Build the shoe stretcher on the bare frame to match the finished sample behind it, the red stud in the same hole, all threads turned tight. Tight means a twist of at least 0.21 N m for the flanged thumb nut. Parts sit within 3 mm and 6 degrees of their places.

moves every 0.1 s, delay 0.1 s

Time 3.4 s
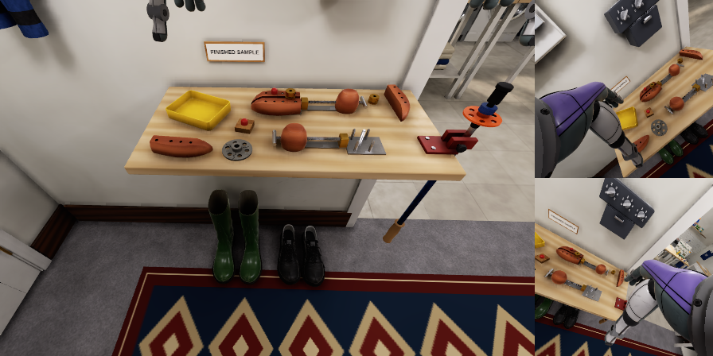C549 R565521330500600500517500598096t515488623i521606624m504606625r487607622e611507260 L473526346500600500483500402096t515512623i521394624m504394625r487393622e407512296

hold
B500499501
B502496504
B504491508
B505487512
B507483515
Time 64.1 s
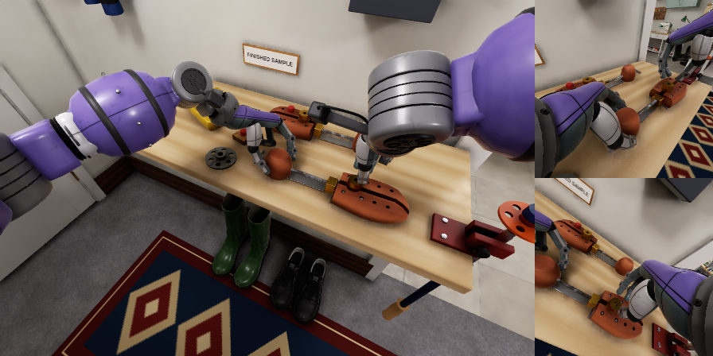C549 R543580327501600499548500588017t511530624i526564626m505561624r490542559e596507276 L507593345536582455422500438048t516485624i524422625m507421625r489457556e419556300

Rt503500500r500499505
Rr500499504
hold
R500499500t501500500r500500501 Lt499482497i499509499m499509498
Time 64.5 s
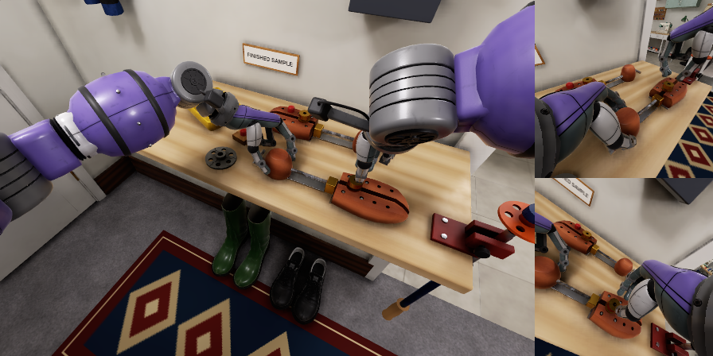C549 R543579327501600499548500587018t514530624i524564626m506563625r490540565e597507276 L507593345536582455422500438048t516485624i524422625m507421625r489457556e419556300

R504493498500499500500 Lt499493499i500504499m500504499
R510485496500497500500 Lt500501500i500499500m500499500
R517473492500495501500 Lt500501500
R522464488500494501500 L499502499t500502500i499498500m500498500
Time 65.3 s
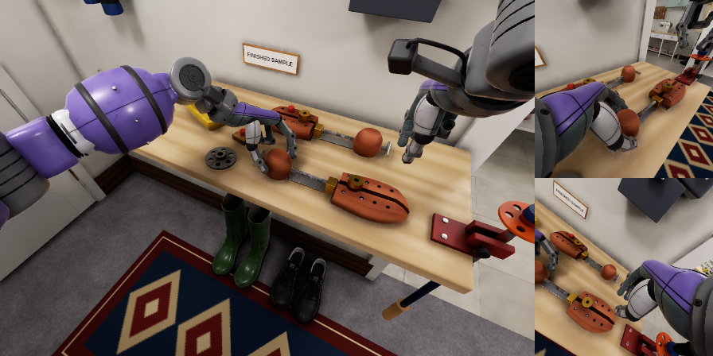C549 R557557320500600500537500593018t515530624i524563626m506563625r490540566e613502253 L506588346535583457422500437059t516490624i524417626m507416625r489457556e417552300

R522466489500494500500e516511475 L478483531515485515500m500493500r501501505
R516475492500496500500e510508483 L474492536517483518500m500498500r501501505
R509486496e505505492 L472498539517483520500r500501505
R504495499e502503498 L473501538516483520500i499500500r500501504
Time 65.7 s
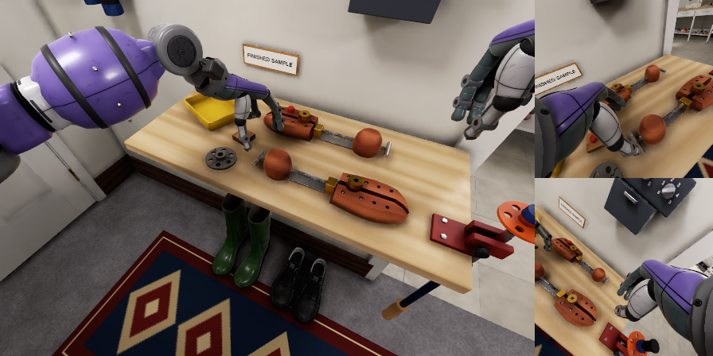C549 R565543315500600501530500596018t515530624i524563626m506563625r490540566e618506246 L496583360521596482438499421076t515499624i524407626m507408625r490459563e414543301

R501499500 L480507531512486517500
R500500500 L486515522508490513500
L492514512504495508500
L497509504502498503500
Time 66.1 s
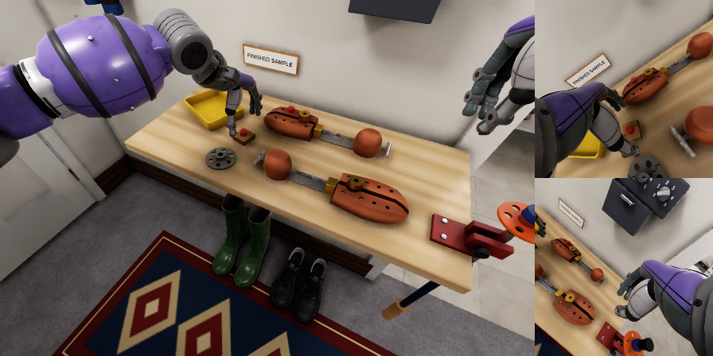C549 R566543315500600500530500595018t515530624i524563626m506563625r490540566e618507246 L487587372501600499453500412077t515499624i523407625m507408626r490460566e418542303

hold
hold
hold
Lt500495500i500504500m500504500
Lt500494500m500505500
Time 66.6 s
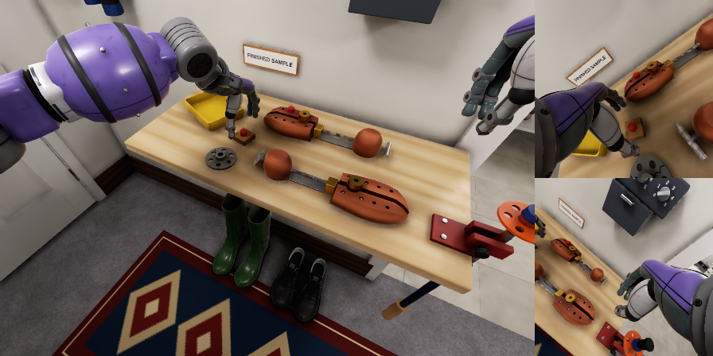C549 R566543315500600500530500595018t515530624i524563626m506563625r490540566e618506246 L487588373500600500454500411076t515499624i523408625m507408626r490460566e418542303

Lt500494500i500504500m500505500
L500501499t500495500i500505500m500505500
Lt500495500m500505500
Lt500495500i500505500m500505500
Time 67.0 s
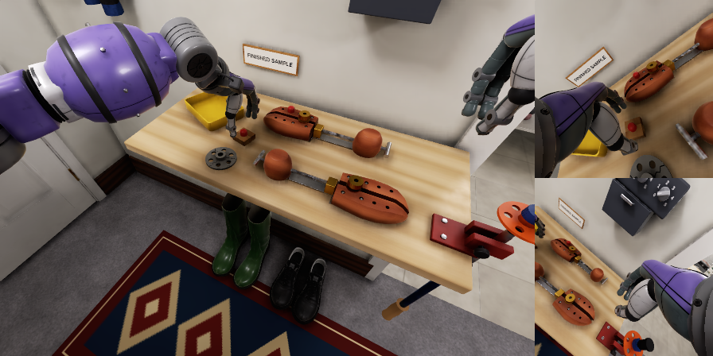C549 R566543315500600500530500595018t515530624i524563626m506563625r490540566e618506246 L487589373500600500454500411063t515492624i523414625m507415626r490460566e417542303

Lt500495500i500505500m500505500
L500501500t500496500i500505500m500505500
Lt500496500i500505500m500505500
L500501500500499500500t500496500i500505500m500506500
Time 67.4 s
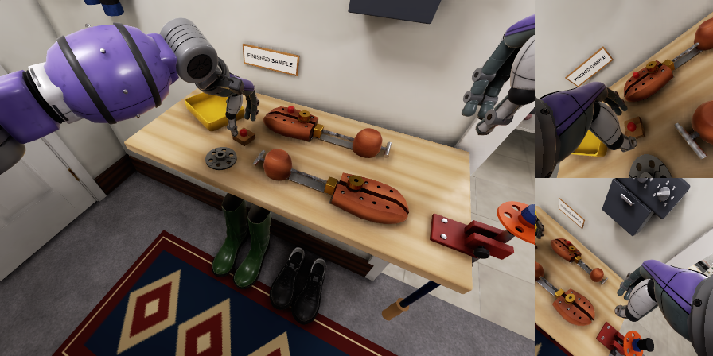C549 R566543315500600500530500595018t515530624i524563626m506563625r490540566e618506246 L487589373500600500454500411051t515486624i523420625m507421626r490460566e417542303

Lt500496500i500505500m500506500
Lt500496500i500505500m500506500
Lt500496500i500505500m500506500
L500501499t500496500i500505500m500506500
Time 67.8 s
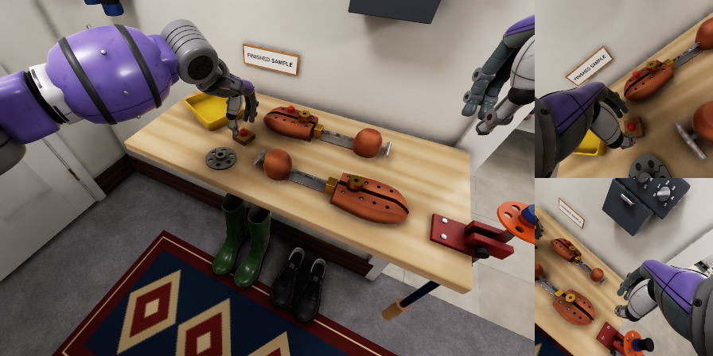C549 R566543315500600500530500595018t515530624i524563626m506563625r490540566e618506246 L487589373500600500455500411039t515481624i523426626m507428626r490460566e417542303

L500503499t500496500i500505500m500506500
L499505500t500496500i500505500m500506500
L499508500t500496500i500505500m500506500
L500511500t500496500i500505500m500506500
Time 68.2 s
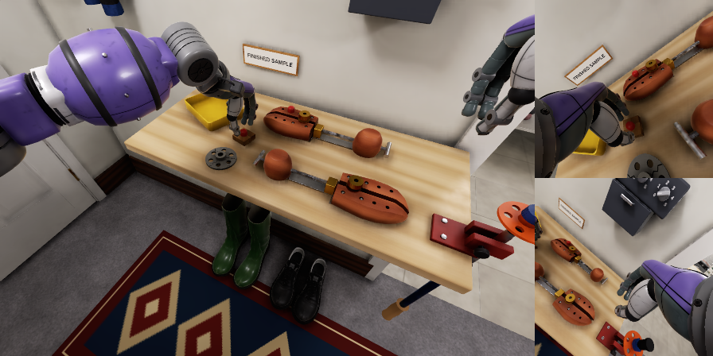C549 R566543315500600500530500595018t515530624i524563626m506563625r490540566e618506246 L487590372500600500455500411028t515477624i523432626m507436626r490460566e417543303

L500510500t500496500i500505500m500506500
L500507500t500495500i500506500m500506500
Lt500495500i500506500m500506500
Lt500495500i500506500m500506500
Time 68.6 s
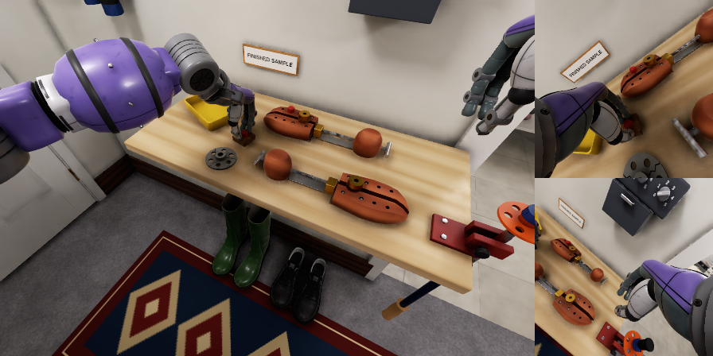C549 R566543315500600500530500595018t515530624i524563626m506563625r490540566e618506246 L487594372500600500455500411016t515472624i523439626m507444626r490460566e418545303

Lt500501500i500506500m500501500
L500501500t500498499i500502499m500502499
Lt500491498i500503499m499504498r500500499
Lt501485496i499504498m499506497r500500497
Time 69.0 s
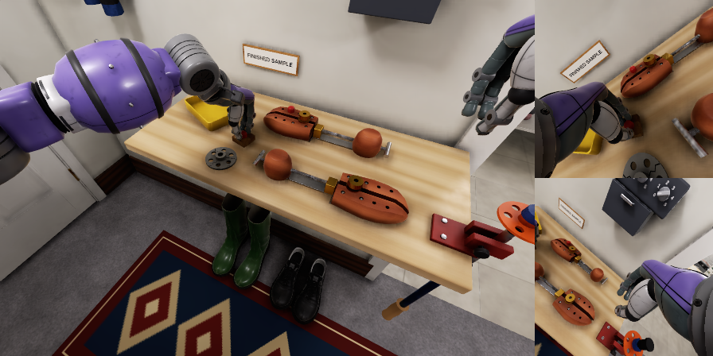C549 R566543315500600500530500595018t515530624i524563626m506563625r490540566e618507246 L487594372500600500455500411012t515472624i524443626m507446626r490460566e418545303

Lt501487497
Lt501488497i499506498r500500497
L500499500r500500497
L500497500
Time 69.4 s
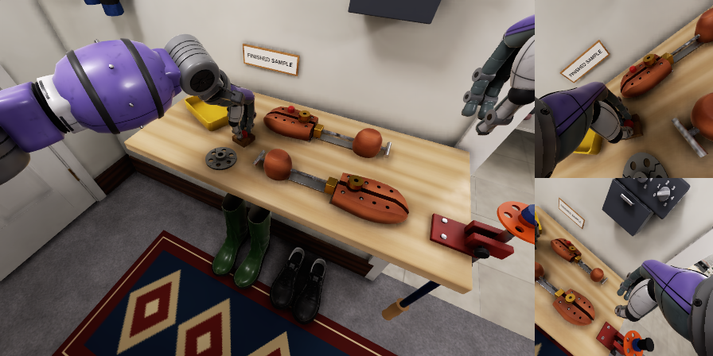C549 R566543315500600500530500595018t515530624i524563626m506563625r490540566e618507246 L487594372500600500455500411009t515469624i524442626m506447625r490460562e418545303

L500492500i498507497r500500497
L500487500
L501479500r500499497
L502473499500501500500t501488496
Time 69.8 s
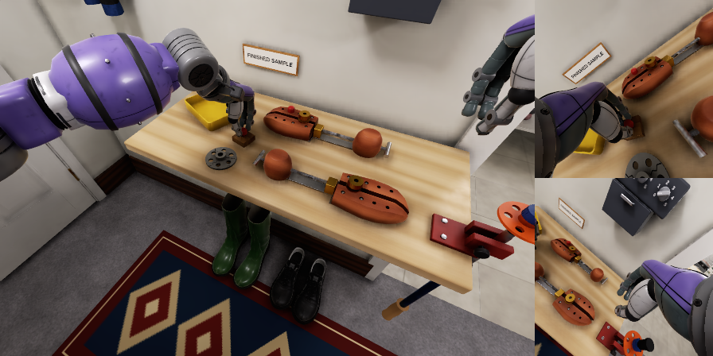C549 R566543315500600500530500595018t515530624i524563626m506563625r490540566e618507246 L487590372500600500455500411009t515469624i524442625m506448625r490459559e417543303

L507469495500503500500r500499498
L514470488500507500500t501487496i499508497r500499498
L525477479500512500500r500499499
L534487470499516500500
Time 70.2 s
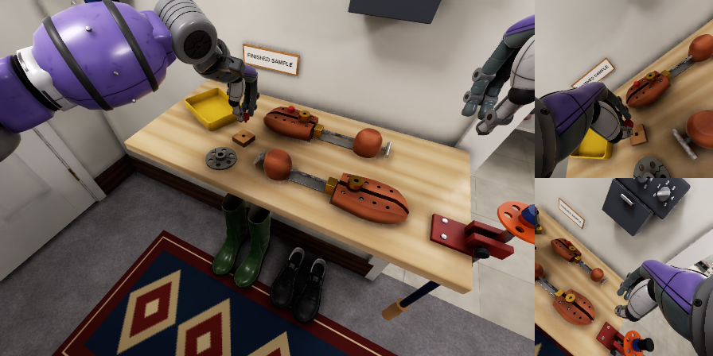C549 R566543315500600500530500595018t515530624i524563626m506563625r490540566e618506246 L491577369500600501449501414009t515468624i524442625m506447625r490458556e418539304

L540495466499519501500m500505498r500499500e511497506
L541498465500520500500e514497507
L542500464500520500500
L541500464499520500500t501487496i498509497
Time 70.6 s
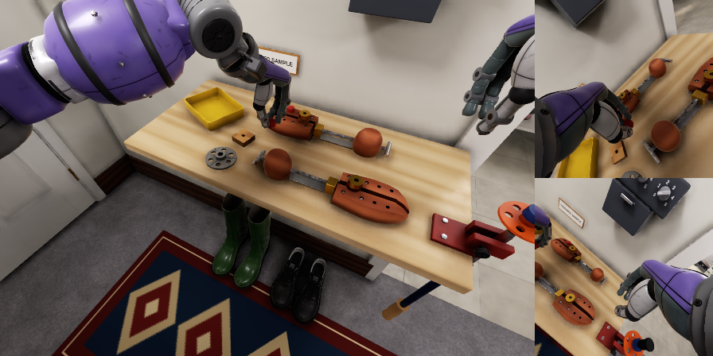C549 R566543315500600500530500595018t515530624i524563626m506563625r490540566e618506246 L508575354500600500427500432009t515468624i524442625m506448625r490457556e424538307

L542501463499520500500
L542500463500520499500
L542501464500520499500
L542500464499520500500e530500507
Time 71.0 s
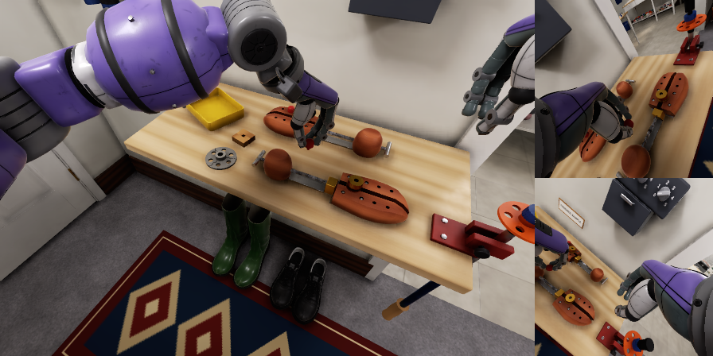C549 R566543315500600500530500595018t515530624i524563626m506563625r490540566e618506246 L526575339500600501410500456009t515468624i524442625m506448625r490457556e434540310

L541500464499520500500e533497507
L541501465500519500500
L535506470500516500500
L529510475500514499500
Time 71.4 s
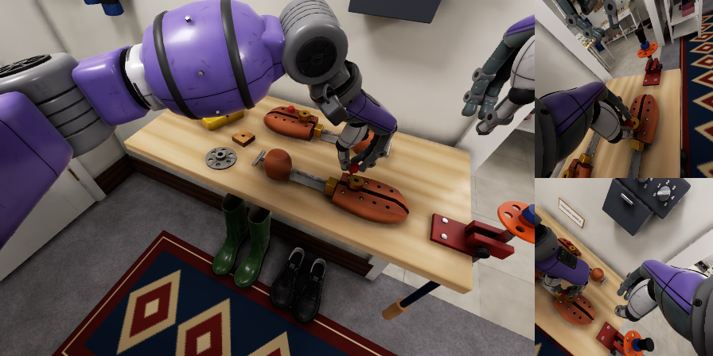C549 R566543315500600500530500595018t515530624i524563626m506563625r490540566e618506246 L543576324499600500401499483009t515468624i524442625m506448625r490457556e448540312

L518516483500509499500
L508518492500504500500
L502512498
L501505500
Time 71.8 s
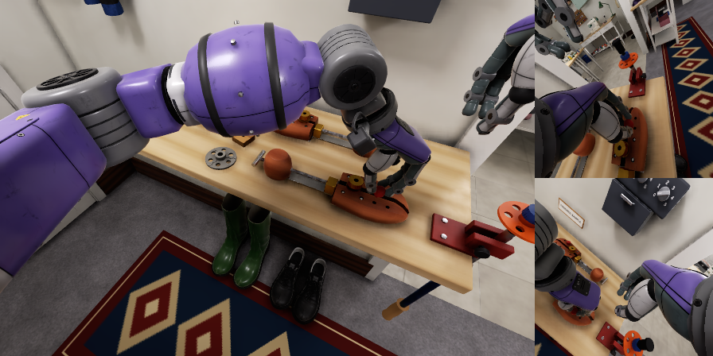C549 R566543315500600500530500595018t515530624i524563626m506563625r490540566e618506246 L550582318499600500400499494009t515468624i524442625m506448625r490457556e453544312

hold
hold
hold
L500501502
L501501503
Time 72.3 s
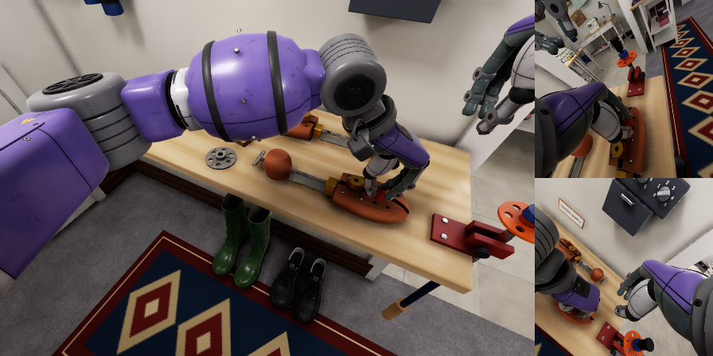C549 R566543315500600500530500595018t515530624i524563626m506563625r490540566e618506246 L550583318499600500400499494009t515468624i524442625m506448625r490457556e453544312

L501500502
L501499501
hold
hold
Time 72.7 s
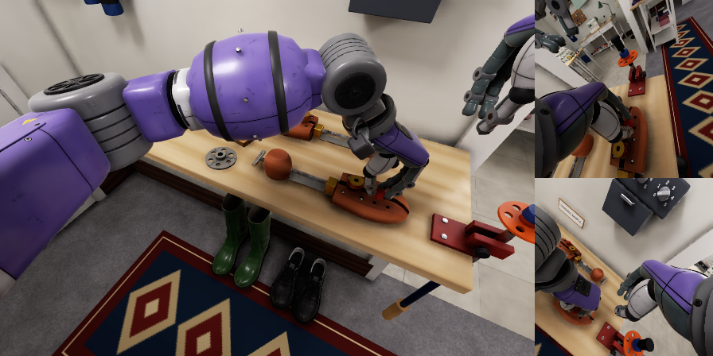C549 R566543315500600500530500595018t515530624i524563626m506563625r490540566e618506246 L550583319499600500400499494009t515468624i524442625m506448625r490457556e453544312

hold
L501502501i497510496m500504498
L501503501
L501505500
L500507500
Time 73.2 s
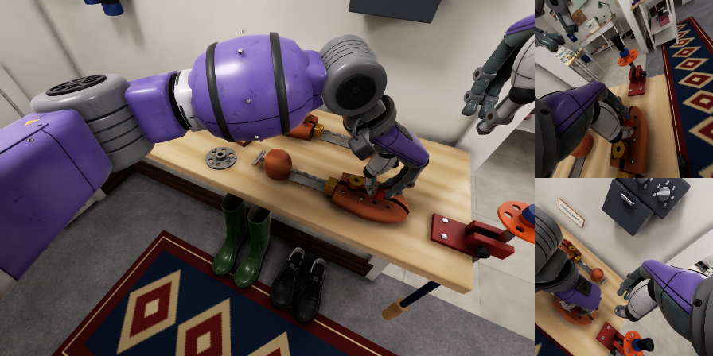C549 R566543315500600500530500595018t515530624i524563626m506563625r490540566e618506246 L551584319499600500400499494009t515469624i523442625m506448625r490457556e454544312

L500507500
L500505501
L500505500
L500505500
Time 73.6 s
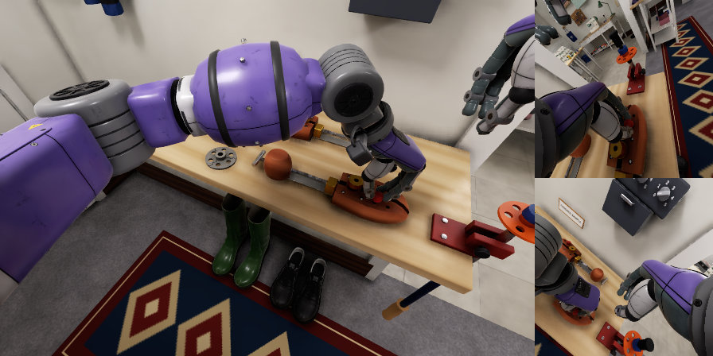C549 R566543315500600500530500595018t515530624i524563626m506563625r490540566e618506246 L551586319500600500400500494009t515469624i523442625m506448625r490457556e454546311

L500507500
L500508500
hold
hold
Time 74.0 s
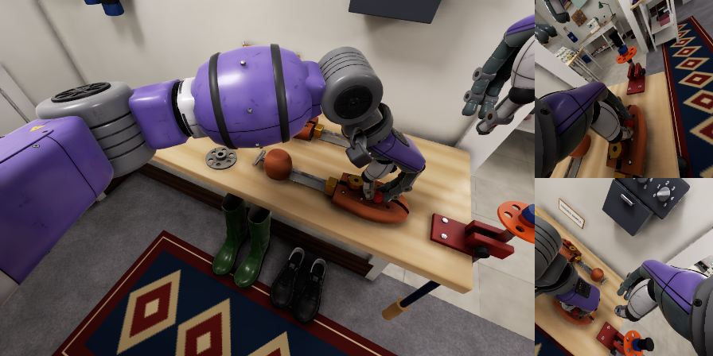C549 R566543315500600500530500595018t515530624i524563626m506563625r490540566e618506246 L551586320500600501400500494009t515469624i523443625m506449624r490457556e454546311

L499503500t502485496i499508497m500502499
L499498500
L499494500
L500491500
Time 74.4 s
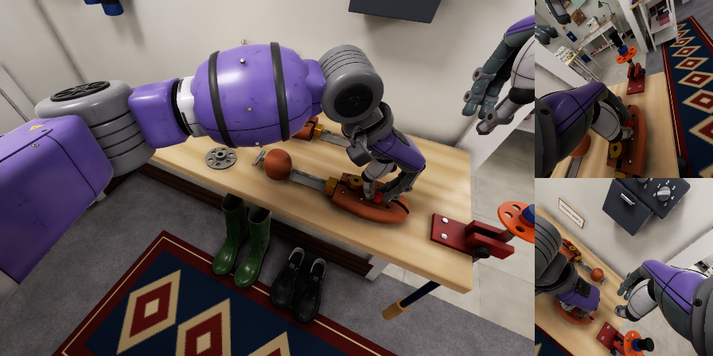C549 R566543315500600500530500595018t515530624i524563626m506563625r490540566e618506246 L551585319499600500400499494009t515469624i524442625m506448625r490457556e453545311

L500492500
L500495500
hold
hold
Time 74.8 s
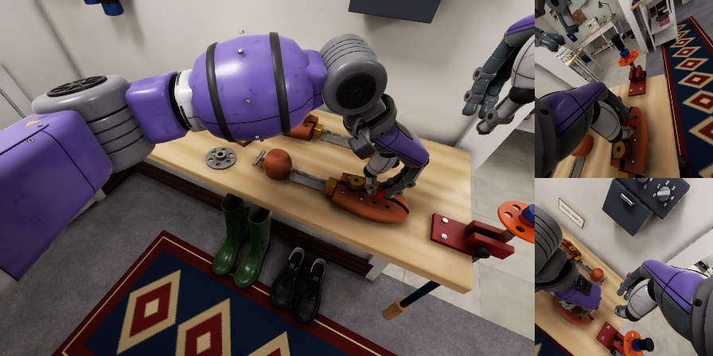C549 R566543315500600500530500595018t515530624i524563626m506563625r490540566e618506246 L551583319499600500400499494009t515469624i524442625m506448625r490457556e454544312

hold
L500501499
L500503499
L500505499t503486496i497510497
L500506500
L500506500
